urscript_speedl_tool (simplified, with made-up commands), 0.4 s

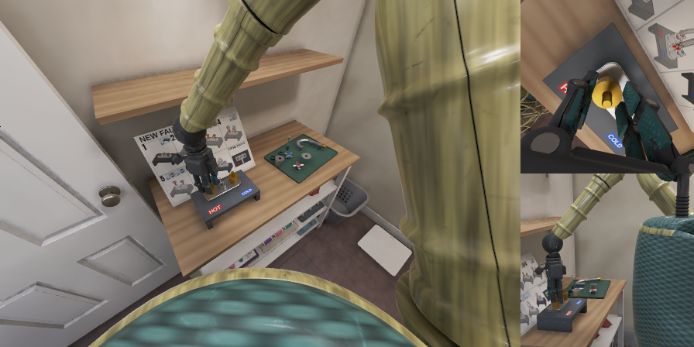R -191 486 417, 0 100 0, 29 0 96, 36. Base. Head 3 46. Camera 616, 0 72 70, 100 0 0

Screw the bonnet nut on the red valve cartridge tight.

speedl(in_tool([0.000, 0.000, 0.000, 0.00, 0.00, 0.00]), a=5)
rq_move(150)
set_base([0.000, 0.000, 0.000])
set_head([0.00, 0.00])
